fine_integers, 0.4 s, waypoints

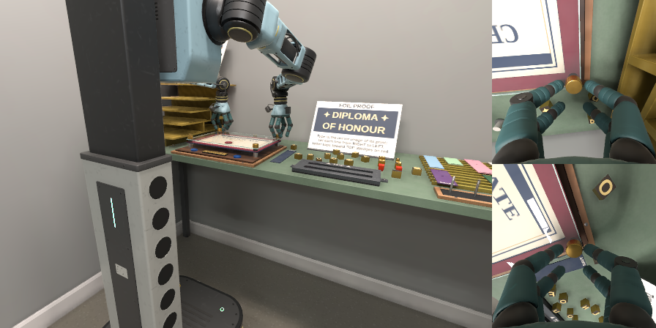R 578 -161 873, -2 -8 -100, 94 -34 1, 28, tips 19 -22 131, 19 22 131, -19 22 131, -19 -22 131. L 602 176 872, 11 8 -99, 6 99 9, 28, tips 19 22 131, 19 -22 131, -19 -21 131, -19 22 131. Base. Camera -515 -559 1074, 85 45 -29, 47 -88 2
57809,-16064,87293,25299,17762,-942,2772,1862,-2221,13095,1857,2171,13119,-1857,2171,13123,-1857,-2163,13105,60188,17632,87248,1029,30257,1238,2807,1870,2222,13066,1857,-2205,13088,-1857,-2130,13062,-1857,2193,13075,0,0,0

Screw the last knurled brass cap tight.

59152,-16032,87337,16762,25743,-684,2748,1857,-2226,13091,1857,2222,13107,-1857,2139,13137,-1857,-2136,13120,59785,18929,87340,-10097,28229,1443,2805,1871,2228,13062,1857,-2236,13044,-1857,-2138,13057,-1857,2199,13069,3,4,-1
